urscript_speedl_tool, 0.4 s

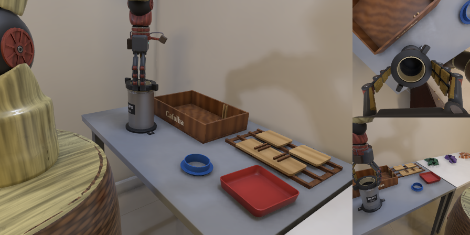R -121 271 985, 0 100 0, 1 0 -100, 112. Camera 448, 2 38 93, 100 -4 0

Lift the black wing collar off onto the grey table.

speedl(in_tool([0.030, 0.124, -0.099, 0.00, 0.00, 0.00]), a=5)
rq_move(56)
